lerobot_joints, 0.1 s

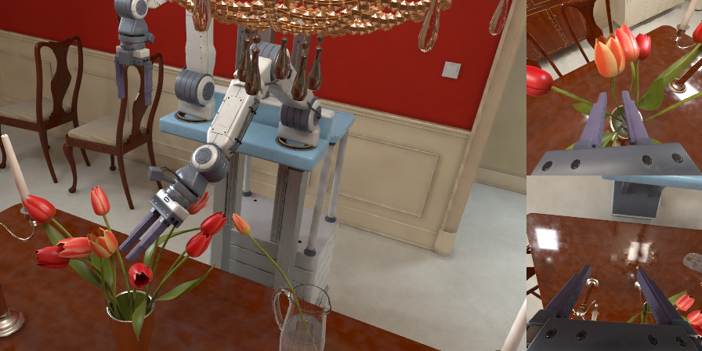R joints 6 -9 117 0 71 -6, 551 -215 577, 0 0 -100, 0 100 0, 80. L joints -3 48 84 85 20 77, 949 73 413, 66 -37 -65, -49 -87 -1, 25. Torso joints 909. Camera 1561 586 1000, -83 -32 -45, -40 91 9
{"right_j1.pos": 6.4, "right_j2.pos": -8.7, "right_j3.pos": 117.3, "right_j4.pos": 0.0, "right_j5.pos": 71.4, "right_j6.pos": -6.4, "right_grip.pos": 100, "left_j1.pos": -2.5, "left_j2.pos": 48.2, "left_j3.pos": 84.0, "left_j4.pos": 85.1, "left_j5.pos": 19.8, "left_j6.pos": 76.8, "left_grip.pos": 32, "t1.pos": 909.3}

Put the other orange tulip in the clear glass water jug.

{"right_j1.pos": 6.4, "right_j2.pos": -8.7, "right_j3.pos": 117.3, "right_j4.pos": 0.0, "right_j5.pos": 71.4, "right_j6.pos": -6.4, "right_grip.pos": 100, "left_j1.pos": -3.4, "left_j2.pos": 52.9, "left_j3.pos": 78.1, "left_j4.pos": 82.1, "left_j5.pos": 19.4, "left_j6.pos": 80.5, "left_grip.pos": 32, "t1.pos": 909.3}
